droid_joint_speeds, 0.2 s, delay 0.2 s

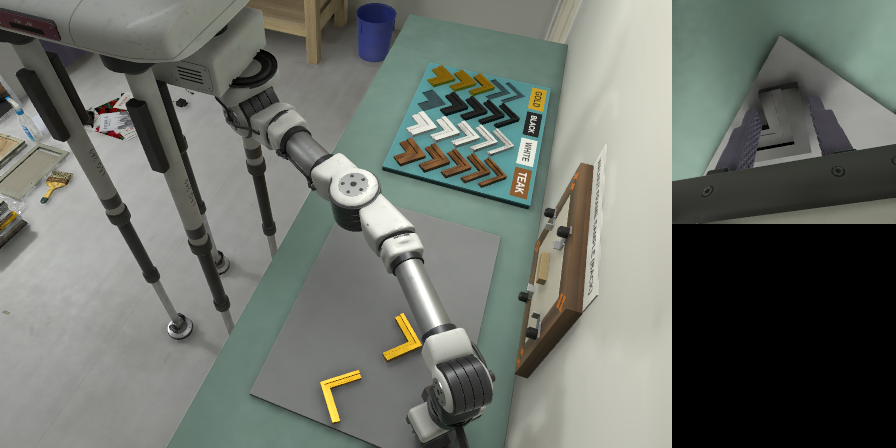R joints 25 94 98 27 81 90 -8, 796 -450 25, 0 0 -100, -71 -71 0, 48. Torso joints 600. Base. Camera 721 -730 896, -22 58 -79, 93 36 0

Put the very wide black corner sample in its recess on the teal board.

[0.00, 0.00, 0.00, 0.00, 0.00, 0.00, 0.00, 0.77, 0.000, 0.000, 0.000, 0.00]
